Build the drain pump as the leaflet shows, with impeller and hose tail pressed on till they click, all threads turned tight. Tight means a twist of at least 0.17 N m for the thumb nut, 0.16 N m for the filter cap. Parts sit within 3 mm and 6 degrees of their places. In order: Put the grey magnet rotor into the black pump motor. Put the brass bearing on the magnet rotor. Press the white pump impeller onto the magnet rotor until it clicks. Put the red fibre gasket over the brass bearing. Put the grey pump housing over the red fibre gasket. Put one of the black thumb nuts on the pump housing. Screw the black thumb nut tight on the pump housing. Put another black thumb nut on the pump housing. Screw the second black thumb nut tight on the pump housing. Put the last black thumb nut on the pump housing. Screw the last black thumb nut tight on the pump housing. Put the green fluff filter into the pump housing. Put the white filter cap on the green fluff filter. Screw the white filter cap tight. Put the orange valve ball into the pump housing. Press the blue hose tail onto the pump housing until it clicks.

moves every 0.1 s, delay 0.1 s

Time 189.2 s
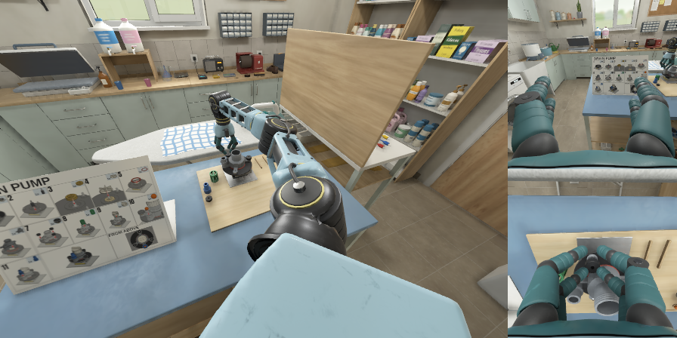C541 R469615412500600500589500546011t518486631i519514631m481514632r481486631e517563353 L391554180456507589590506544111t519566631i519434631m481434631r481566631e460611142 E435542

R494499490500424501500
R496499489500424500500
R498499488500424500500
R500500487500428500500
R501502490500448500500
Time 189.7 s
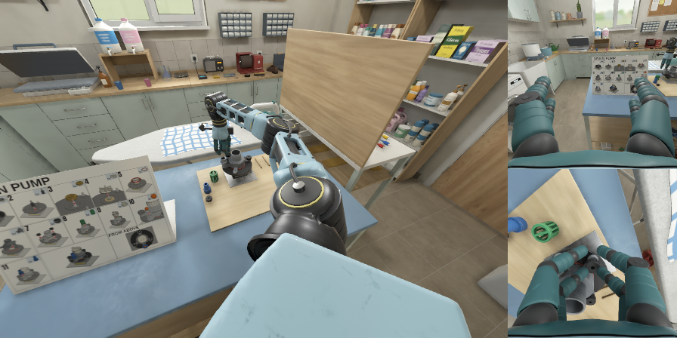C541 R466615408500600500501500600011t518486631i519514631m481514632r481486631e519563353 L391554180456507589590506544111t519566631i519434631m481434631r481566631e460611142 E435542

R501505495500475500500
R500505501499513500500
R500503507499544501500m500500499
R501503510499564500500
R504503511500574500500
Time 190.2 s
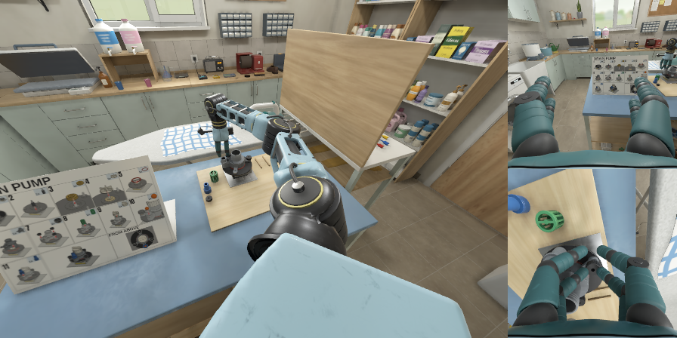C541 R466616408500600500495500600011t518486631i519514631m481514631r481486631e520563353 L391555180456507589590506544111t519566631i519434631m481434631r481566631e460612142 E435542

R507502511500577500500
R509502510500578500500m500500501
R511502508500578500500
R512502506500578500500
R513502503500577500500
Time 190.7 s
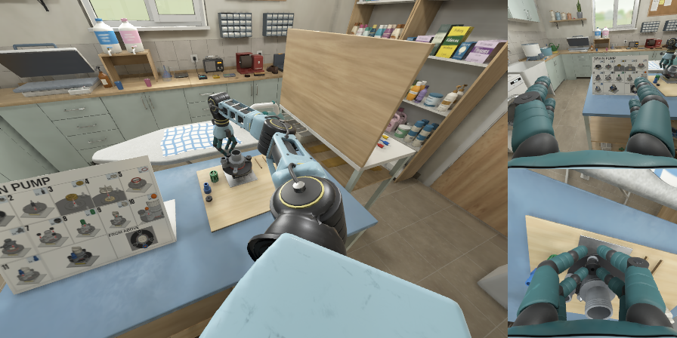C541 R468616412500600499585501553011t518486631i519514631m481513630r481486631e517563353 L391555180456507589590506544111t519566631i519434631m481434631r481566631e460612142 E435542

R513502501500573500500m500502502
R509502500500554500500r500501500
hold
Rm500503502
R501502500m500504502r500502500
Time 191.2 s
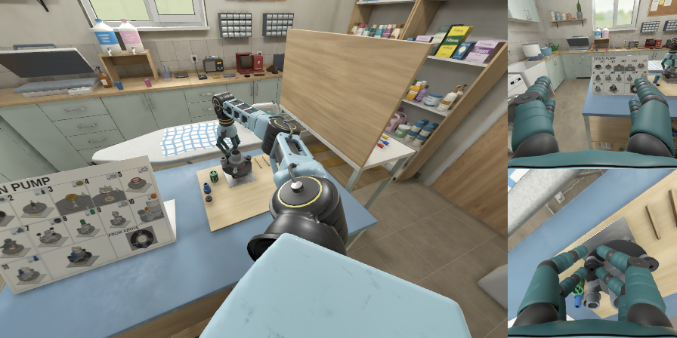C541 R472616413499600500598501478011t518486631i519514631m481512631r481485631e519564353 L391555180456507589590506544111t519566631i519434631m481434631r481566631e459612142 E435542

hold
hold
R501499499m500504502
R500496499500497500500
R497496499500477500500m500504502
R493496499501454500500m500503501
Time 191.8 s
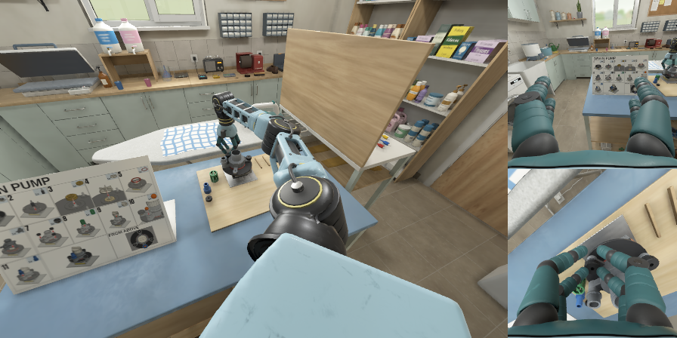C541 R472615413500600499598500479011t518486631i519514631m481515632r481487631e520563353 L391554180456507589590506544111t519566631i519434631m481434631r481566631e460611142 E435542

R491497497501436500500m500500499r500499500
R490498495501427500500m500498499
R490499493500424500500
R491499492500424501500m500498499
R493499490500424501500m500499499
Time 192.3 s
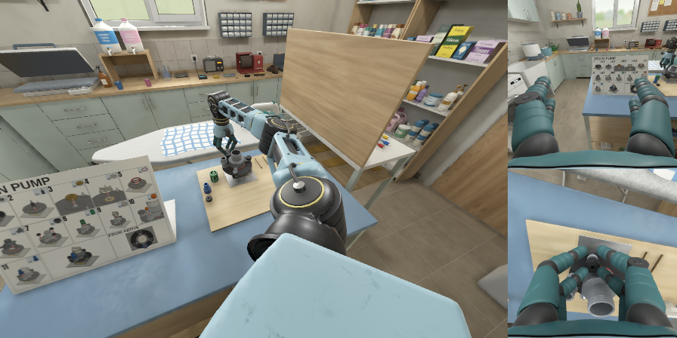C541 R468615411500600500576500565011t518486631i519514631m481515632r481486631e517563353 L391554180456507589590506544111t519566631i519434631m481434631r481566631e460611142 E435542

R496499489500424501500
R498499487500424500500
R500500487500428500500
R501503490500448500500
R501506495500475500500
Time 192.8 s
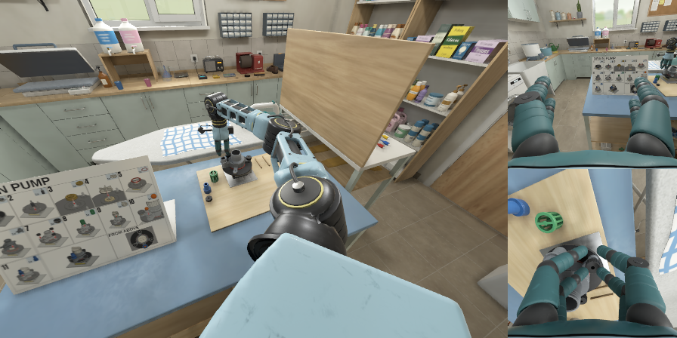C541 R466615407500600500482500598011t518486631i519514631m481514631r481486631e520563353 L391554180456507589590506544111t519566631i519434631m481434631r481566631e460611142 E435542

R501505502499513500500
R500503507499544500500
R501502510499565500500
R503502511500574500500
R506502511500577500500
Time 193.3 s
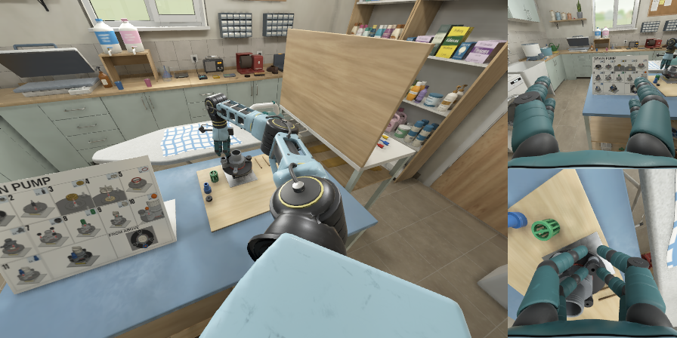C541 R466616409500600499515501599011t518486631i519514631m481514630r481486631e519563353 L391555180456507589590506544111t519566631i519434631m481434631r481566631e460612142 E435542

R508502510500577500500
R510502508500577500500m500501501
R512502506500578500500
R513502503500578499500r500501500
R513501501500574499500m500501502
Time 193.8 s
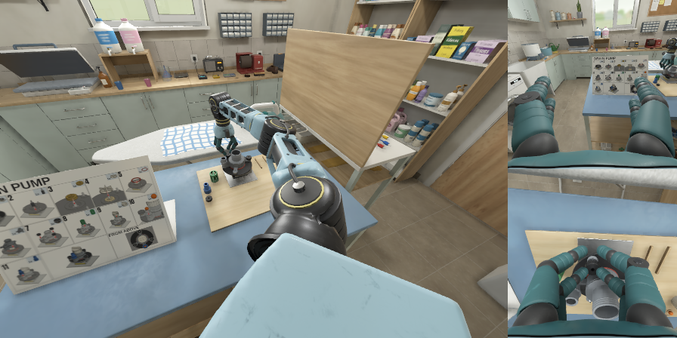C541 R469616413500600499594501533011t518486631i519514631m481513630r481485631e517563353 L391555180456507589590506544111t519566631i519434631m481434631r481566631e460612142 E435542

R510498499500554500500r500501499
R505495499500527500500m500502502
R499495499501489500500
R494496499501457500500
R490498497500436500500m500500499
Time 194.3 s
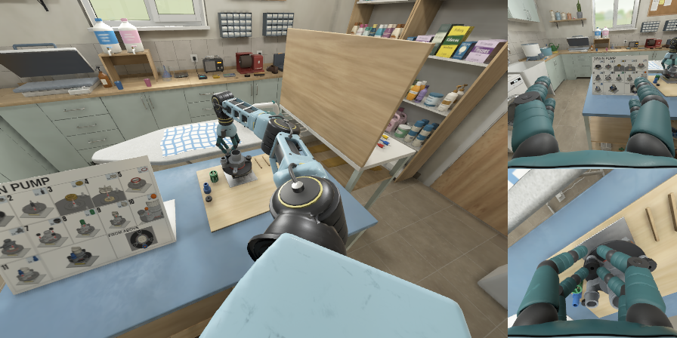C541 R471615413500600500599500489011t518486631i519514631m481514632r481486630e519563353 L391554180456507589590506544111t519566631i519434631m481434631r481566631e460611142 E435542

R489499496500427500500r500499501
R490499493500425501500
R492499491500424501500
R494499490500424501500
R496499489500424500500
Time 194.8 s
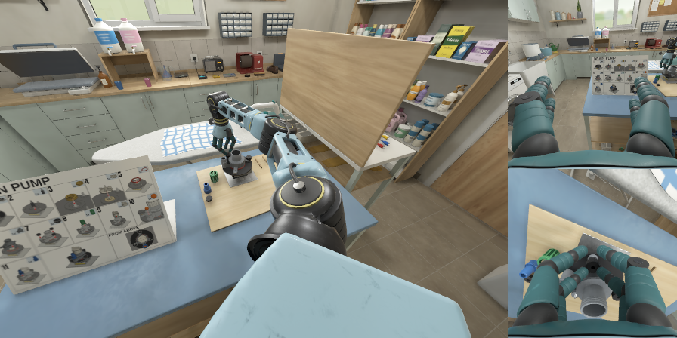C541 R467615411500600500561500579011t518486631i519514631m481514631r481485631e517563353 L391554180456507589590506544111t519566631i519434631m481434631r481566631e460611142 E435542

R498499488500424500500
R500500487500427500500
R501503490500447501500
R501505495500475501500
R500505501499513500500
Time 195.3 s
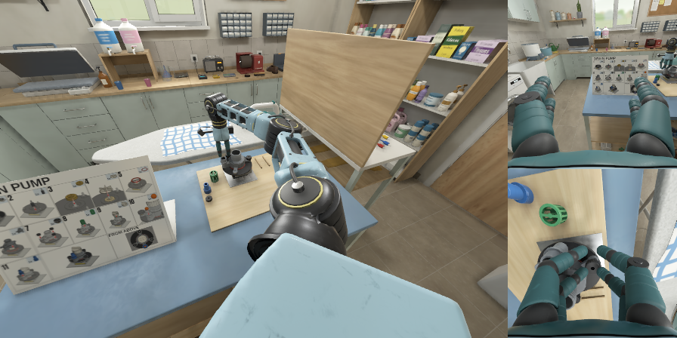C541 R466615407500600500471500596011t518486631i519514631m481514631r481485631e521563353 L391554180456507589590506544111t519566631i519434631m481434631r481566631e460612142 E435542

R500503507499544500500
R501502510499565500500r500501500
R503502511500574500500
R506502511500577500500
R508502510500578500500
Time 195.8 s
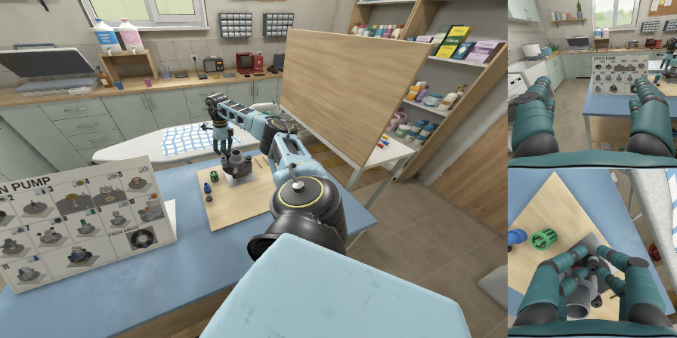C541 R466616410500600500536501593011t518486631i519514631m481514631r481486631e518563353 L391555180456507589590506544111t519566631i519434631m481434631r481566631e460612142 E435542

R510502508500578500500
R512502506500578499500r500501499
R513502503500577499500m500500501
R513501501500574500500
R510501500500554500500
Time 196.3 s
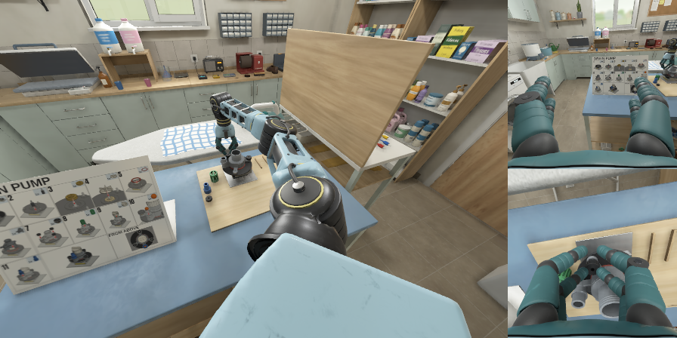C541 R470616413500600499599500512011t518486631i519514631m481514631r481486631e517564353 L391555180456507589590506544111t519566631i519434631m481434631r481566631e460612142 E435542

Rr500501500
hold
hold
hold
Rm500502501
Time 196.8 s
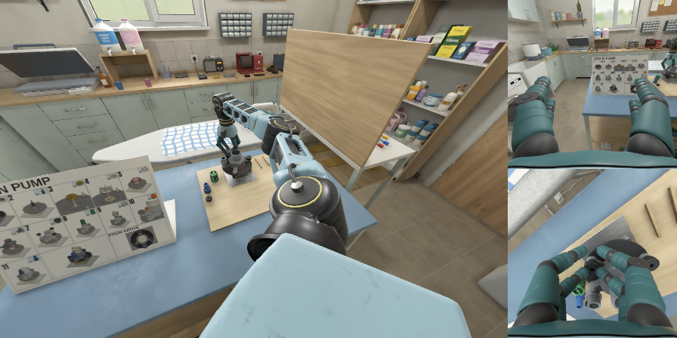C541 R472616413500600499597500477011t518486631i519514631m481513631r481486631e519564353 L391555180456507589590506544111t519566631i519434631m481434631r481566631e460611142 E435542

R501500499
R501497499
R499495499501488500500
R495495499501465500500m500502501
R491497498501443500500m500501500
R489498496500431500500m500500499
R489499494500426500500m500499499r500499500
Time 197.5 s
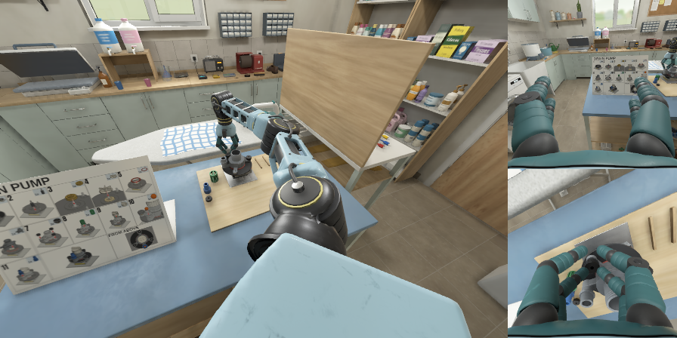C541 R470615413500600500600500507011t518486631i519514631m481515632r481487631e518563353 L391554180456507589590506544111t519566631i519434631m481434631r481566631e460611142 E435542

R490499492500424501500
R493499491500424501500
R495499489500424501500
R497499488500424500500
R499499487500424500500
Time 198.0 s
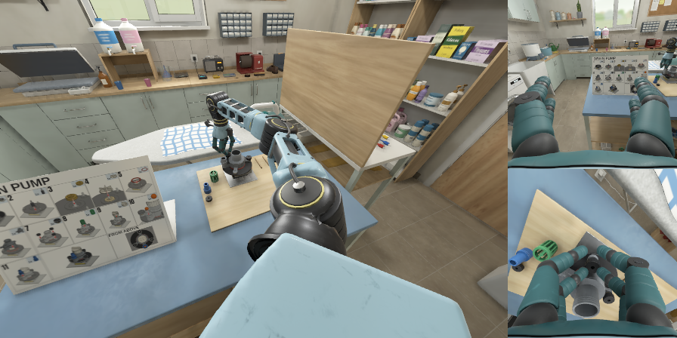C541 R467615410500600500543500591011t518486631i519514631m481514631r481486631e518563353 L391554180456507589590506544111t519566631i519434631m481434631r481566631e460611142 E435542

R501501489500437500500
R501504493500460500500
R501506498499494500500
R500504504499529500500
R500502508500556500500
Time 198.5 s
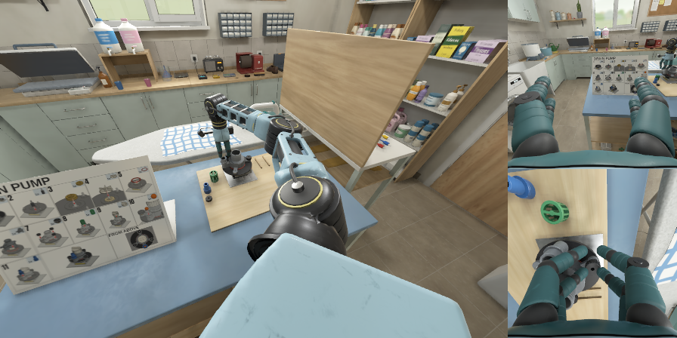C541 R466616407500600500470500595011t518486631i519514631m481514631r481486631e521563353 L391554180456507589590506544111t519566631i519434631m481434631r481566631e460612142 E435542

R502502511500570500500
R505502511500576500500
R508501510500577500500m500500501
R510501509500578500500r500501501
R511501507500578500500
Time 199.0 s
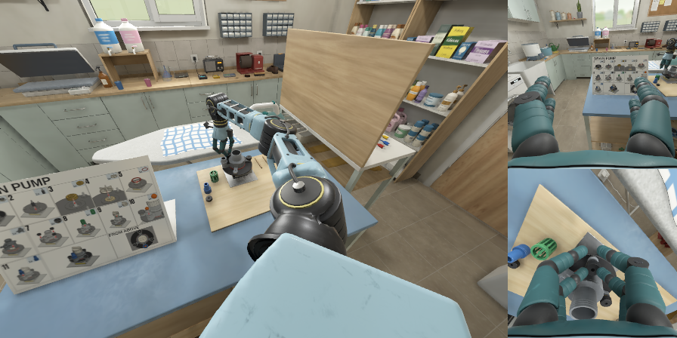C541 R467616411500600500555500584011t518486631i519514631m481514631r481486631e517564353 L391555180456507589590506544111t519566631i519434631m481434631r481566631e460612142 E435542

R512502505500578500500
R513502502500577500500
R512500500500565500500
R508497499500542500500
R502495499500507499500r500501499
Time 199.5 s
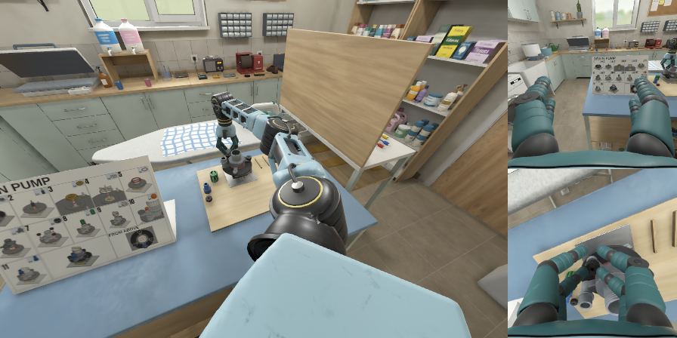C541 R471616413499600499600501493011t518486631i519514631m481513631r481486632e519564353 L391555180456507589590506544111t519566631i519434631m481434631r481566631e460612142 E435542

R496496499501471500500
R491497498501445500500
R490498497500431500500
R490499495500426500500r500499500
R490499492500424500500
